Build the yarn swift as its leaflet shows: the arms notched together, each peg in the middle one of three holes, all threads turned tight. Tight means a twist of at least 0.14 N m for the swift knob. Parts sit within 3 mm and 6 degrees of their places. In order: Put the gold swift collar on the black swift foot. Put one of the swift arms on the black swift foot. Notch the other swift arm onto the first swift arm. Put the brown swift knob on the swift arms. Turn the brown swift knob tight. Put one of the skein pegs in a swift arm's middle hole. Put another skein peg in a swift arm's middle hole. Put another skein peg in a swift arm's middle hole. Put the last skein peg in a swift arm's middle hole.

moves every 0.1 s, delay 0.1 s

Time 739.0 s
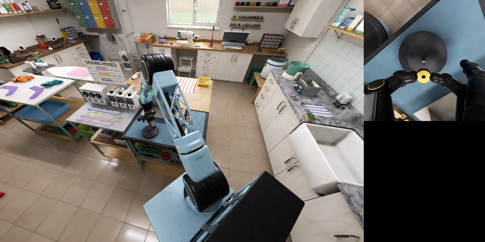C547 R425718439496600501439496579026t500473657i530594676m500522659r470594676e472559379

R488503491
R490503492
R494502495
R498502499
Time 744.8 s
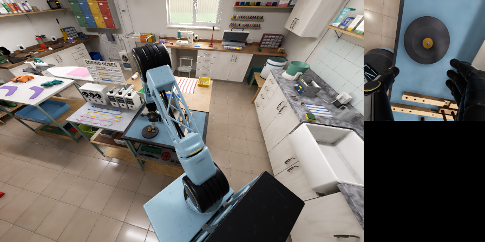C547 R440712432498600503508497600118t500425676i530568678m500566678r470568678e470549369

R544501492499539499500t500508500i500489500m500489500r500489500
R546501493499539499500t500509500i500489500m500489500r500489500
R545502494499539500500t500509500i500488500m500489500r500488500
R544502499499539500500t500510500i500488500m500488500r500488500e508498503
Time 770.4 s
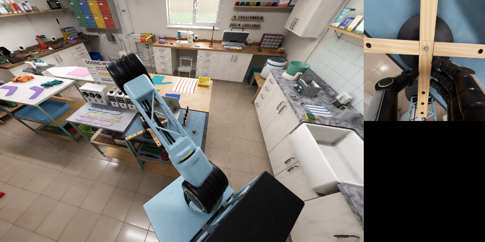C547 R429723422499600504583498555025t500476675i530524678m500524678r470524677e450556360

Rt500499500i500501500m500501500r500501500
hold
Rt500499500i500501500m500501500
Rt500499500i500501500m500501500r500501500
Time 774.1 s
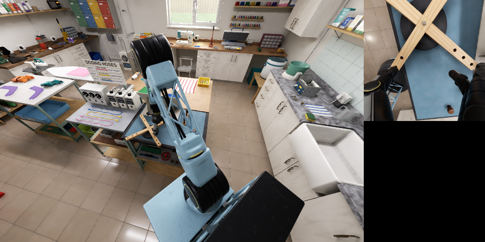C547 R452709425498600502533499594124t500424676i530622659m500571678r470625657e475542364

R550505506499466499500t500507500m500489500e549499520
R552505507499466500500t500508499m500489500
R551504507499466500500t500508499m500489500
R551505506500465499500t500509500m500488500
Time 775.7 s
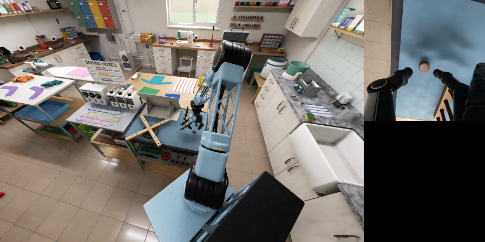C547 R526722435500600499400500508048t500459676i530621660m500530677r470623658e545551381

R501499499t500502500m500508501
Rt500502500i500505496m500504501
hold
R500501500i500505496
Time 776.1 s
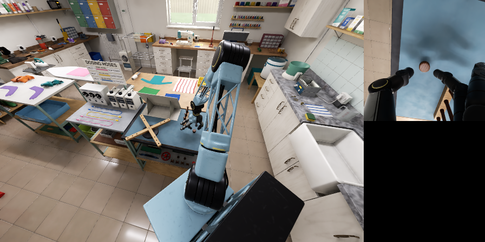C547 R526722435500600500400500508048t500462676i530621661m500533678r470625657e544551381

R500509500i500502498
R500517499
R499520499
R499517500i500502498
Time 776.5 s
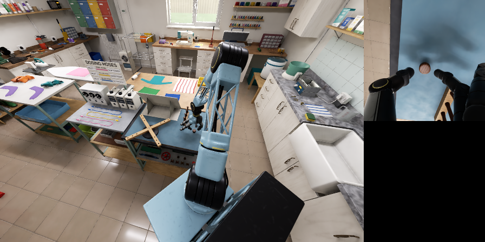C547 R526725435500600500400500508049t500463676i530623658m500535678r470625657e544553383

R500510500
hold
hold
R500500500
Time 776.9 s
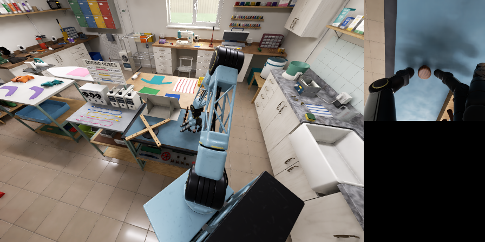C547 R526730435500600500400500508049t500463676i530623659m500535678r470625657e543557386

hold
hold
Rt500502500i500502498m500498500
Rt500505500m500495500
Rm500495500
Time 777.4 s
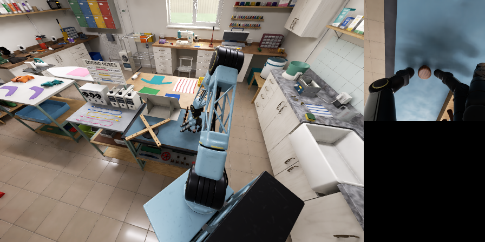C547 R526730435500600500400500508048t500463676i530622659m500534678r470625657e543557386

Rt500505500m500495500
Rt500505500m500495500
Rt500505500m500495500
Rt500505500m500495500
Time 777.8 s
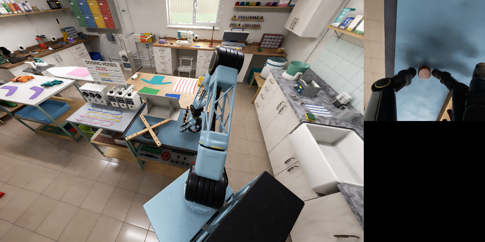C547 R526730435500600500400500508037t500468676i530622660m500528678r470625657e543557386

Rt500505500m500495500
Rt500505500m500499500
Rt500503499i500502498m500494498r500499501
Rt500507497i500499501m500487495r500496504
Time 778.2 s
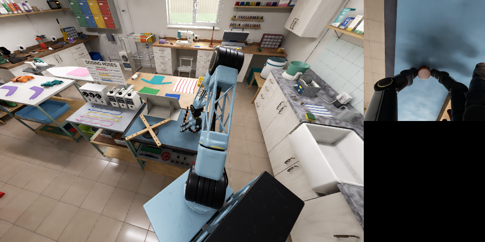C547 R526730435500600500400500508029t500473676i530622660m500525679r470625657e543557386

Rt500510496i500494504m500480493r500492507
R500499499i500492506m500482494r500491507
R500493499t500511497i500492506m500482494r500492506
R500487500i500492505r500492506
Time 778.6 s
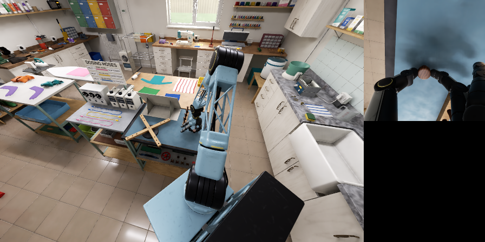C547 R526730435500600500400500508027t500473675i530616664m500523678r470618663e543557386

R500485500i500492505r500492505
R500488500i500492505r500492505
R500492500i500492505r500493504
Ri500492505r500493504
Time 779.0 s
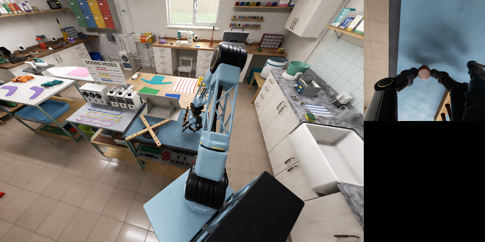C547 R526725435500600500400500508027t500473675i530607670m500523678r470607670e544553383

R500499500i500494503r500493504
hold
hold
Ri500497501r500497501
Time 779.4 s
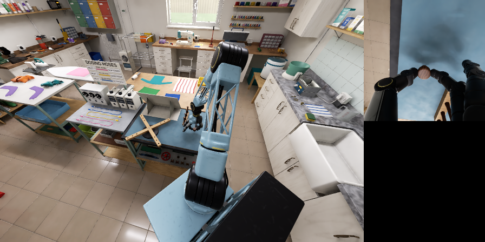C547 R526724435500600500400500508027t500473676i530598675m500523678r470600674e544552382

R498498500500499500500
R492488500500493500500
R483478500500486500500i500498501r500497501
R467478499500479500500
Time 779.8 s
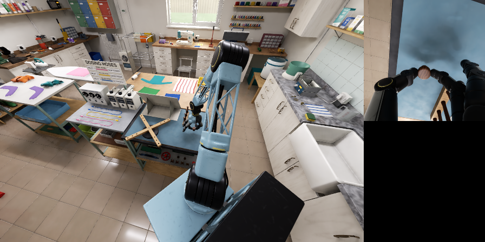C547 R524721435500600500400500501027t500473676i530596676m500523678r470597675e544551381

R452487499499475500500
R444493500499474500500
R444493500500474500500
R444492499500474500500
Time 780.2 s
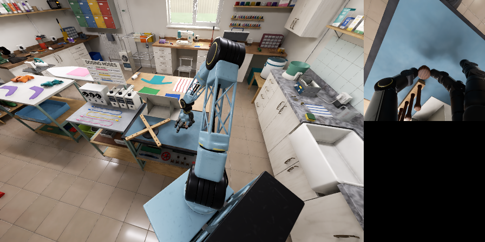C547 R504715434500600500406500466027t500473676i530594677m500523678r470595676e539548380

R444493500500475500500e484505507
R444494501500475500500
R445494500500474501500
R444493499500474501500
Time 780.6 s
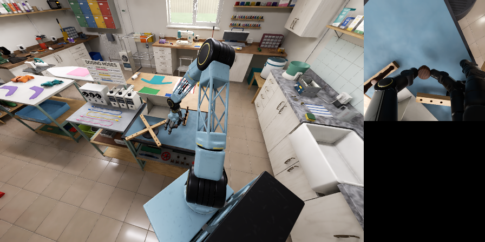C547 R480712434501600500426500433027t500473676i530594677m500523678r470595676e530550383

R443493499500474501500
R443493499500474500500
R444493500501474500500
R444493500501474501500
